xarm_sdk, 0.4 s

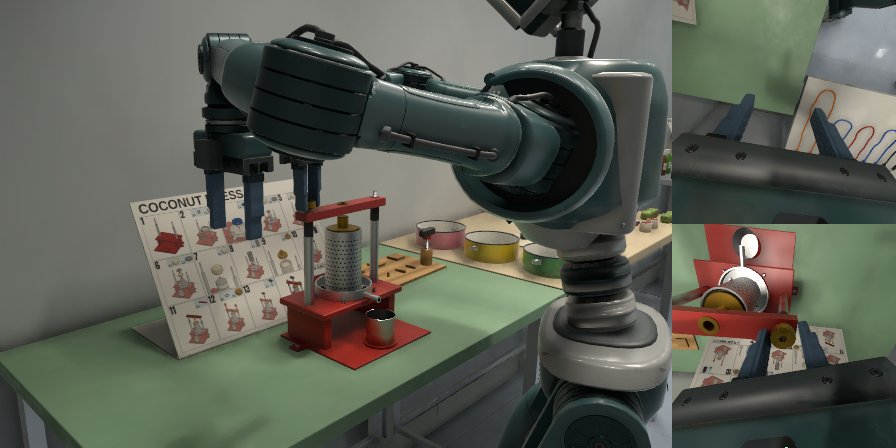R 444 10 274, 0 0 -100, 4 100 0, 35. L 400 300 302, 0 0 -100, -94 35 0, 70. Base. Camera -38 929 485, 41 -88 -24, -91 -42 0
right.set_servo_cartesian([444.1, 9.6, 274.4, 179.9, 0.0, 177.9])
right.set_gripper_position(270)
left.set_servo_cartesian([399.9, 299.8, 302.0, -179.8, 0.0, -110.7])
left.set_gripper_position(538)
base.move(0.0, 0.0, 0.0)

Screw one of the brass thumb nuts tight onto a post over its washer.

right.set_servo_cartesian([444.0, 9.7, 274.5, 179.9, 0.0, 220.5])
right.set_gripper_position(239)
left.set_servo_cartesian([399.6, 300.1, 302.1, -179.8, 0.0, -110.7])
base.move(-0.1, 0.1, 0.0)
